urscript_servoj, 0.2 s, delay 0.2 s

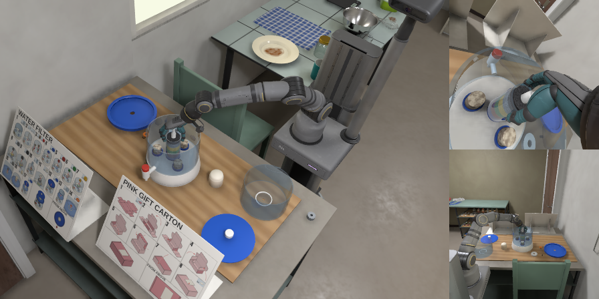R joints 8 44 -41 73 27 36 3, 544 -343 172, 1 1 -100, 63 -77 0, 56, tips 13 4 105, 21 72 106, 6 73 106. Torso joints 487. Base. Camera 1317 350 1317, -57 -34 -75, -61 78 11
servoj([0.1447, 0.7608, -0.7104, 1.2725, 0.4682, 0.6367, 0.0489])
rq_move(77)
set_thumb([0.013, 0.004, 0.105])
set_index([0.021, 0.072, 0.106])
set_middle([0.006, 0.073, 0.106])
set_torso([0.487])
set_base([0.000, 0.000, 0.0000])

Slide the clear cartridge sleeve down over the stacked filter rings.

servoj([0.2515, 0.6667, -0.6527, 1.2394, 0.4828, 0.7200, -0.1282])
rq_move(31)
set_thumb([0.013, -0.003, 0.105])
set_index([0.021, 0.080, 0.106])
set_middle([0.006, 0.080, 0.106])
